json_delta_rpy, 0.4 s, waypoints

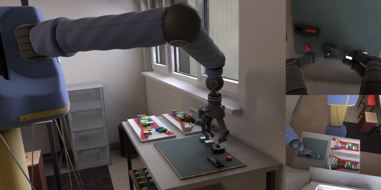R 761 -429 70, -1 1 -100, 6 100 1, 54, tips 0 -39 164, 15 38 165, -15 38 165. Camera 59 -1309 537, 37 90 -21, 92 -39 -7

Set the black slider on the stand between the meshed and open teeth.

{"arm": {"position": {"x": 5.8, "y": -9.7, "z": -0.6}, "rotation": {"roll": -0.2, "pitch": -0.6, "yaw": -4.7}, "thumb": {"thumb_x": 0.0, "thumb_y": 0.3, "thumb_z": -0.6}, "index": {"index_x": 0.0, "index_y": 0.3, "index_z": 0.1}, "middle": {"middle_x": 0.0, "middle_y": -0.2, "middle_z": 0.2}}}
